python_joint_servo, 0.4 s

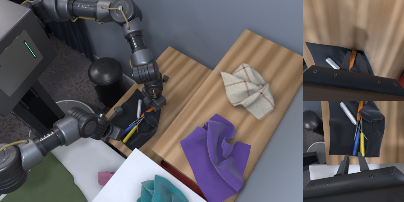R joints 104 13 -112 96 -50 11 -92, 539 -10 871, 5 33 -94, 100 -3 4, 27. L joints 101 14 -122 73 -65 18 37, 617 183 817, 0 0 -100, 92 -40 0, 18. Torso joints 643. Base. Camera 858 -269 1842, -23 41 -88, 90 44 -3
right.servo_j([1.819, 0.220, -1.951, 1.673, -0.874, 0.193, -1.609])
right.gripper.move(0.027)
left.servo_j([1.762, 0.240, -2.124, 1.278, -1.130, 0.322, 0.645])
left.gripper.move(0.018)
torso.move(0.643)
base.move(0.000, 0.000, 0.000)

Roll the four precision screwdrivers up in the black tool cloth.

left.servo_j([1.762, 0.239, -2.125, 1.277, -1.129, 0.323, 0.644])
left.gripper.move(0.012)
